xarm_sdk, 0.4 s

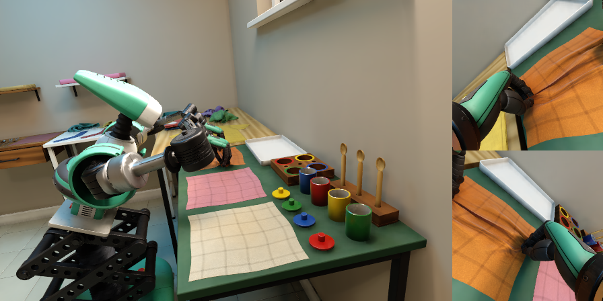R 530 17 797, 5 0 -100, 100 -4 5, 0, tips 15 44 125, 21 51 126, 4 51 126, -13 47 121, -28 49 109. L 545 215 795, 2 0 -100, -100 4 -2, 0, tips 15 -39 123, 21 -53 126, 4 -54 125, -12 -48 122, -28 -50 110. Base. Camera 377 -1005 1189, 16 94 -31, 97 -20 -11
right.set_servo_cartesian([529.8, 16.5, 796.7, 177.1, -0.2, 87.8])
right.set_gripper_position(0)
right.move_thumb(14.6, 43.6, 124.5)
right.move_index(21.2, 51.1, 125.9)
right.move_middle(3.5, 51.2, 125.8)
right.move_ring(-12.7, 46.9, 121.2)
right.move_little(-27.7, 48.8, 109.3)
left.set_servo_cartesian([544.9, 215.3, 794.9, -178.7, 0.0, -92.6])
left.set_gripper_position(0)
left.move_thumb(15.4, -38.9, 123.4)
left.move_index(21.3, -53.3, 125.5)
left.move_middle(4.0, -53.5, 125.0)
left.move_ring(-12.4, -47.5, 122.1)
left.move_little(-27.8, -49.6, 109.6)
base.move(0.0, 0.0, 0.0)

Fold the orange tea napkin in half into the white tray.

right.set_servo_cartesian([530.5, 16.6, 810.4, 177.0, -0.2, 87.8])
right.move_thumb(20.9, 84.3, 99.6)
right.move_index(18.7, 26.6, 113.8)
right.move_middle(4.8, 38.8, 119.2)
right.move_ring(-12.6, 46.7, 121.1)
right.move_little(-27.4, 49.3, 109.3)
left.set_servo_cartesian([544.1, 215.0, 805.8, -179.1, 0.2, -92.6])
left.move_thumb(17.2, -52.0, 118.6)
left.move_index(20.5, -42.5, 121.4)
left.move_middle(4.8, -49.2, 122.8)
left.move_ring(-12.4, -47.3, 122.0)
left.move_little(-27.8, -48.6, 109.6)
